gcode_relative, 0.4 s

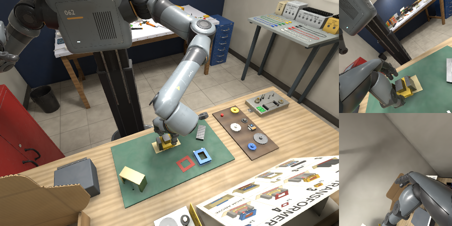R 492 -186 413, 64 75 -13, 73 -66 -19, 96, tips 17 -13 122, 29 106 123, 6 107 125, -18 107 121. L 512 231 86, -1 -1 -100, 91 41 -1, 55, tips 17 -11 124, 27 -82 125, 6 -83 124, -13 -40 66. Base. Camera 934 179 637, -70 10 -71, 18 98 -3

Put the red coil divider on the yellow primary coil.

T2 G91 G1 X17.9 Y9.8 Z6.9 A-0.2 B0.0 C16.5 S37.6
T2 M100 (thumb) 0.6 -7.5 -0.5
T2 M100 (index) -0.5 4.8 0.0
T2 M100 (middle) 0.0 4.0 -0.5
T2 M100 (ring) 0.1 0.0 -1.1
